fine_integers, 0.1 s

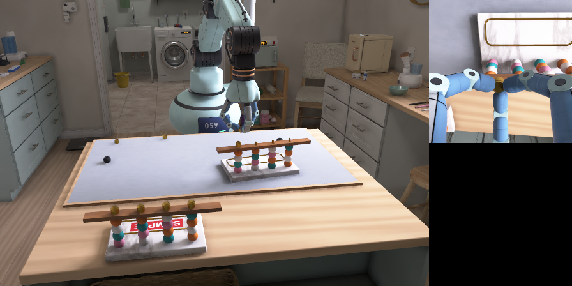R 636 -83 144, 0 -1 -100, 55 83 0, 10, tips 0 -16 132, 11 6 132, -9 6 133. Base. Camera 1562 -448 516, -88 27 -38, 30 95 -1
63617,-8284,14429,9069,30024,-93,997,0,-1560,13217,1076,610,13207,-943,563,13253,0,0,0

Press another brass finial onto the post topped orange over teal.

65770,-5728,14328,9058,29996,-19,0,0,-554,12563,-181,-181,12150,303,-287,12199,-1,17,-1
